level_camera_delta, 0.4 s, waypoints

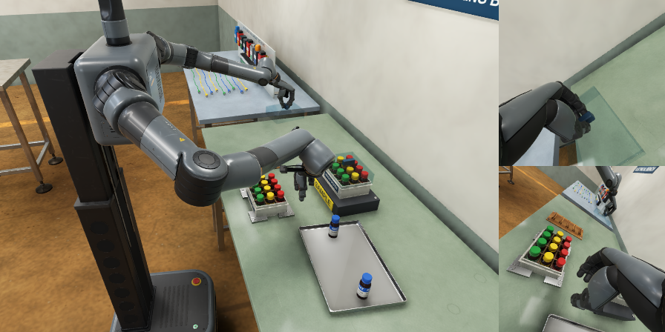R 158 664 847, -1 100 0, 2 0 100, 34, tips 17 22 124, 26 72 125, 6 72 125, -13 40 66. L 172 667 1532, 1 100 0, -92 1 -40, 8, tips 16 -33 123, 24 -57 124, 6 -57 124, -13 -41 58. Base. Camera 797, 0 56 83, 100 1 0

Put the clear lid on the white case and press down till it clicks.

R500500500500500500499t500500500i500500500m500500500r500500500 L480484402500533500492t504471487i499515493m500515492r500500500 B500500500
